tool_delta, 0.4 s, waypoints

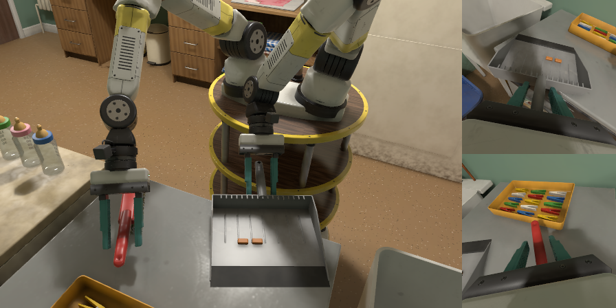R -198 564 449, 9 71 -70, -99 0 -13, 50. L 97 590 633, 1 70 -71, -100 0 -2, 50. Camera 1475, 2 60 80, 100 -4 0

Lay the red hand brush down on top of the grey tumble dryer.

R501500493500500500499 L503500494501500499500
